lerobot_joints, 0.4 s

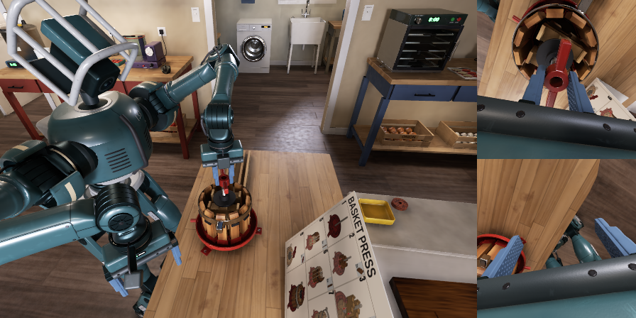R joints 134 61 -125 118 -70 85 85, 385 -272 1004, 1 1 -100, -57 -82 -1, 106. L joints 123 18 -110 98 -59 79 14, 415 32 1023, 0 0 -100, 84 54 0, 31. Torso joints 346. Base. Camera 665 -440 1504, -31 73 -61, 93 38 -2
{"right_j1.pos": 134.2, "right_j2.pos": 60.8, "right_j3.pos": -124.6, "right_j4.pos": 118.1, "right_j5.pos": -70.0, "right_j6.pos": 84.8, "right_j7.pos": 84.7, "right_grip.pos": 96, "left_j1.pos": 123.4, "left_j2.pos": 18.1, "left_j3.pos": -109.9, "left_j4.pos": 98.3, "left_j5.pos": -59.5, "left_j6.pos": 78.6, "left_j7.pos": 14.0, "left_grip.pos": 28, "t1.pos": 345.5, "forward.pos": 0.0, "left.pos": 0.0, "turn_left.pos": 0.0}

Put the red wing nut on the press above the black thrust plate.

{"right_j1.pos": 134.2, "right_j2.pos": 60.8, "right_j3.pos": -124.6, "right_j4.pos": 118.2, "right_j5.pos": -70.0, "right_j6.pos": 84.8, "right_j7.pos": 84.7, "right_grip.pos": 96, "left_j1.pos": 123.0, "left_j2.pos": 17.8, "left_j3.pos": -110.1, "left_j4.pos": 98.7, "left_j5.pos": -59.7, "left_j6.pos": 78.1, "left_j7.pos": 14.5, "left_grip.pos": 16, "t1.pos": 345.6, "forward.pos": -0.2, "left.pos": 0.0, "turn_left.pos": 0.0}
